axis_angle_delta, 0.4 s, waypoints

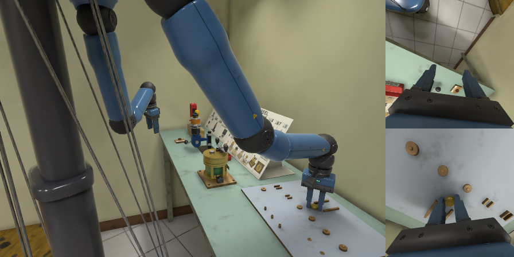R 579 -293 25, 0 0 -100, -34 94 0, 24. L 390 504 162, 11 10 -99, 2 99 10, 64. Base. Camera -166 -581 527, 58 76 -30, 79 -61 -3

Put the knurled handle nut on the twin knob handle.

right position: -0.1 0.1 1.1; rotation: 0.01 0.05 1.00 0.5; gripper: 0.0
base: 0.0 0.0 0.0
